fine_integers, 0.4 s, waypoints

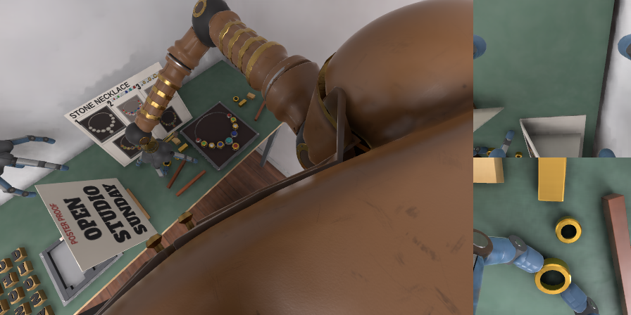R 543 37 0, 0 0 -100, -82 57 0, 34, tips 0 -26 162, 138 0 164, 0 27 162, -139 0 164. L 737 418 167, 2 -20 -98, 68 72 -13, 190, tips 0 105 179, 105 0 179, 0 -105 179, -105 0 179. Base. Camera 84 -33 809, 31 -25 -92, -61 -79 0
54301,3657,-44,-14539,27835,-75,3389,0,-2621,16210,13827,-25,16387,-12,2728,16157,-13851,11,16357,73703,41832,16747,11098,28225,-2794,19032,0,10502,17899,10491,1,17883,-1,-10490,17884,-10492,0,17882,0,0,0

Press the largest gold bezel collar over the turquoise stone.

54244,3489,2220,-14541,27857,-72,1763,0,-1826,15718,12806,-24,17113,-12,1487,15456,-12853,12,17074,73730,41820,16726,11101,28236,-2780,19005,0,10510,17901,10482,1,17934,0,-10481,17934,-10479,-1,17934,-2,14,3
